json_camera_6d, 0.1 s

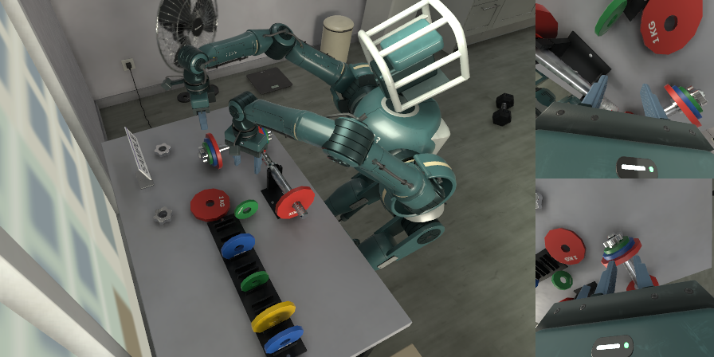R -196 -173 1088, 0 65 76, -20 -74 64, 30. L -60 -39 1047, 0 68 74, -87 -36 33, 58. Base. Camera 1732, 1 -66 -75
{"right": {"position": [-0.196, -0.173, 1.088], "rotation": [-0.979, 0.150, -0.135, -0.202, -0.744, 0.637], "gripper": 0.030}, "left": {"position": [-0.060, -0.039, 1.047], "rotation": [-0.491, 0.642, -0.588, -0.871, -0.362, 0.333], "gripper": 0.058}, "base": [0.000, 0.000, 0.000]}

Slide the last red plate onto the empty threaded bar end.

{"right": {"position": [-0.195, -0.173, 1.087], "rotation": [-0.979, 0.150, -0.135, -0.202, -0.744, 0.636], "gripper": 0.030}, "left": {"position": [-0.090, -0.011, 1.048], "rotation": [-0.241, 0.705, -0.667, -0.971, -0.174, 0.167], "gripper": 0.058}, "base": [0.000, 0.000, 0.000]}
